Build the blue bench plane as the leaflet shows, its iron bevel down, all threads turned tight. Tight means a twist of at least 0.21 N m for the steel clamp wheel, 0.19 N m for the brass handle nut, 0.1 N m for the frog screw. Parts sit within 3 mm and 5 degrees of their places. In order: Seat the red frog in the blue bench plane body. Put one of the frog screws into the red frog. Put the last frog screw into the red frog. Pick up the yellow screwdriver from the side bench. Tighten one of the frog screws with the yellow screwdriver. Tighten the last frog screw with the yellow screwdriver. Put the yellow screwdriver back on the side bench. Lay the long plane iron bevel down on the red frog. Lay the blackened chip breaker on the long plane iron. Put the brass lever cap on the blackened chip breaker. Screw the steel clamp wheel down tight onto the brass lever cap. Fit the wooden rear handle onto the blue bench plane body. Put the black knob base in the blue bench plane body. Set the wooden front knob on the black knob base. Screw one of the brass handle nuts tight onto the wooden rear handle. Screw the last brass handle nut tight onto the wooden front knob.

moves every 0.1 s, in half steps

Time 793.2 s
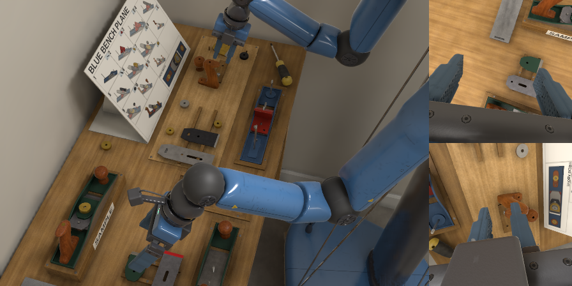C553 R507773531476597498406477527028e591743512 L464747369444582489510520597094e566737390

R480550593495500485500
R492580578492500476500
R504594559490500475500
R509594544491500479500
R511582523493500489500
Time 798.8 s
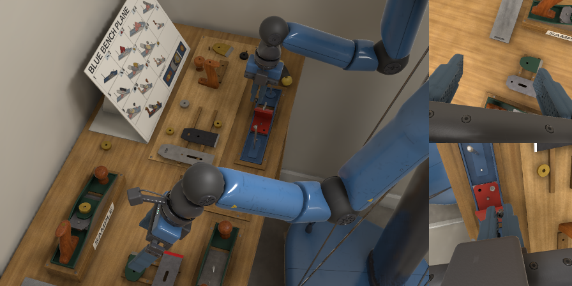C553 R534787501489599489404492527010e618746505 L464747369444582489510520597094e566737390

R541576471497500484500
R516586491498500493500
R503578499
R500560500500500500500
R500532500
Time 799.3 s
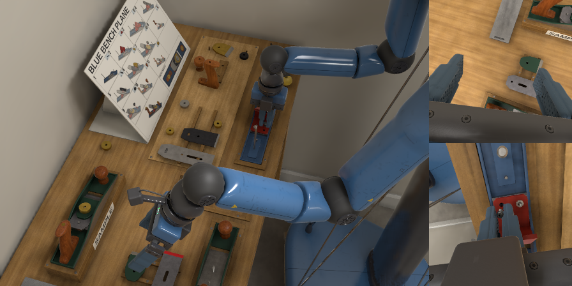C553 R539807497497599488404500527010e621745506 L464747369444582489510520597094e566737390

hold
hold
hold
hold
R500504500
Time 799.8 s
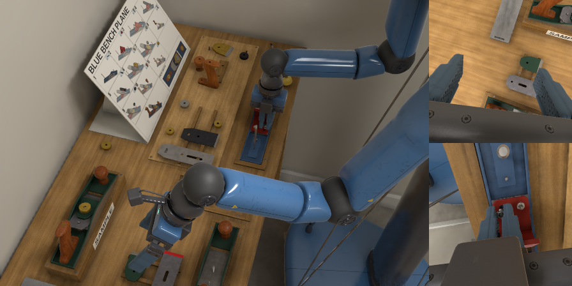C553 R539808497496599488404500527010e621745506 L464747369444582489510520597094e566737390

R500508500
R500510500
R500510500
R500508500
R500508500
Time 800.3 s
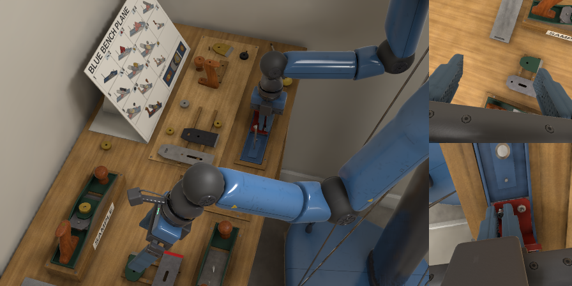C553 R539810497496599488404500528010e621745506 L464747369444582489510520597094e566737390

R500510500
R500510500
hold
hold
R500500500
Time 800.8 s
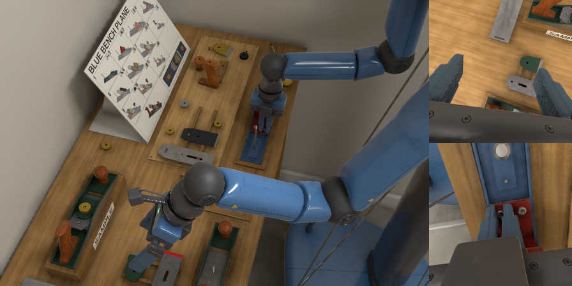C553 R539812497496599488404500528010e621745506 L464747369444582489510520597094e566737390

hold
hold
hold
R500500500500500500511
hold
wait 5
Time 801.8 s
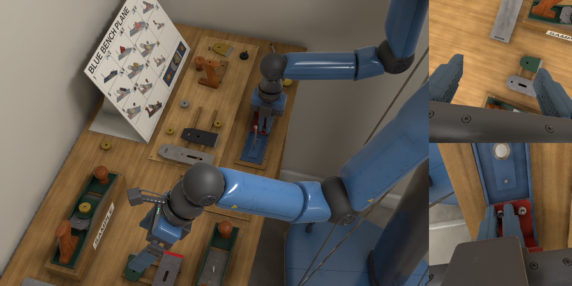C553 R539812497496599488404500528018e621745506 L464747369444582489510520597094e566737390

hold
hold
hold
R501472503
R502446505
R502434505
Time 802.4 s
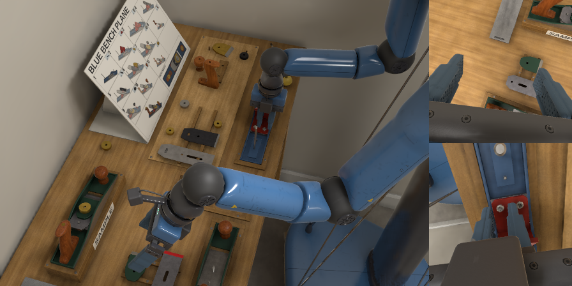C553 R539806497496599488404500527021e621745506 L464747369444582489510520597094e566737390

R499434508500506500529
R491450531499532504500
R483470556496562509500
R481486578493582512500
R483498592491592514500
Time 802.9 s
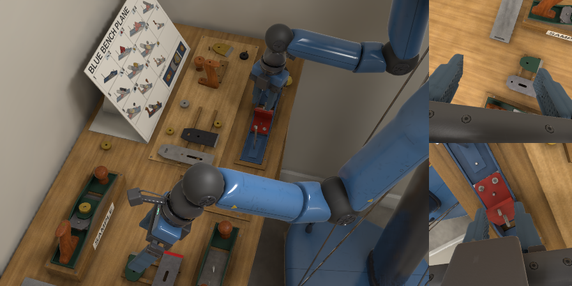C553 R536795509485598489423496564044e623745504 L464747369444582489510520597094e566737390

R491506597490596509500
R501510601490598505500
R510516600487598495500
R519522599483598487500
R526526595481596482500
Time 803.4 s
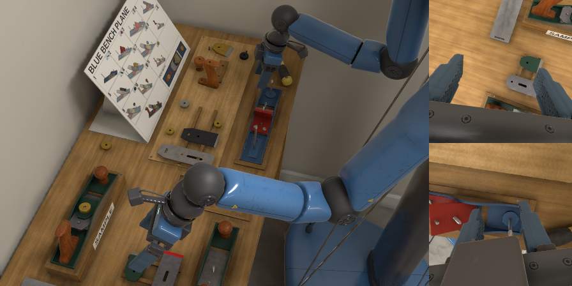C553 R537798536478597495505506600050e620745500 L464747369444582489510520597094e566737390

R534526592481594478500
R542522588478592473500
R548516584478590468500
R552508577477588466500
R553502569478582466500
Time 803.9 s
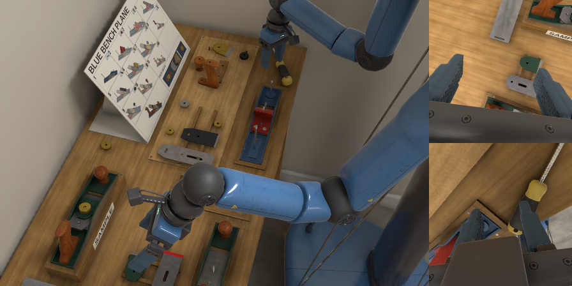C553 R549803559496599485582511557050e606746510 L464747369444582489510520597094e566737390

R545496555483566470500
R535494537487546478500
R519496518492524486500
R507498505498508495500
hold
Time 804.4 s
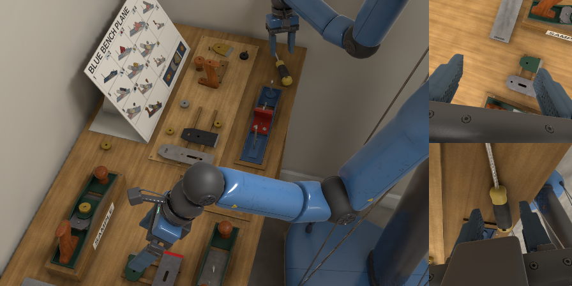C553 R556802568506596474598500522050e601744519 L464747369444582489510521597094e566737390

hold
R500514496
R501532492500500500500
R500542487500502500500
R500544487
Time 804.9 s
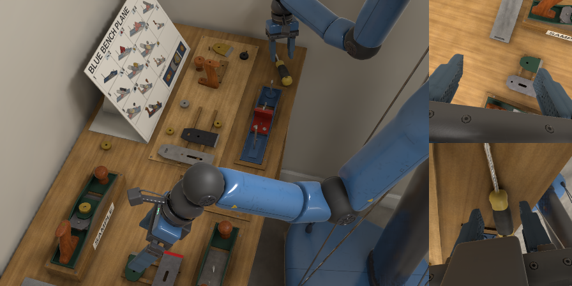C553 R556808566506597474598500521050e602745518 L464747369444582489510520597094e566737390

R500542487502502501500
R502534490
R502520494
R501506498
hold
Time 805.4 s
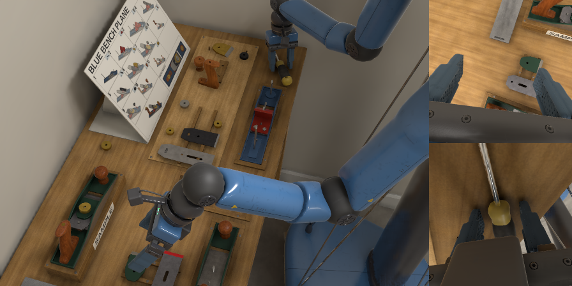C553 R557815564505597475598500520050e602745517 L464747369444582489510520597094e566737390

hold
R500498500500500500474
hold
R500500500
hold
hold
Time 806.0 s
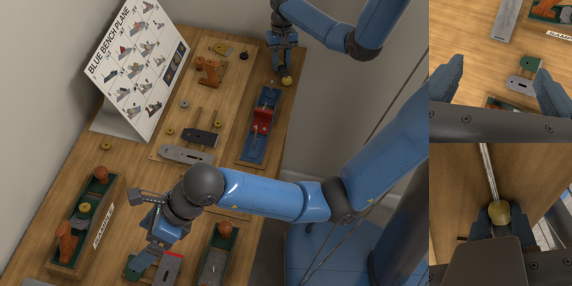C553 R557815564505597475598500520029e602745517 L464747369444582489510520597094e566737390

hold
hold
R500498500500500500493
R500498500500500500504
hold
R500500500
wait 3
R500474500 L498504527504506500460
R496448499499500502500 L495512558508514501460
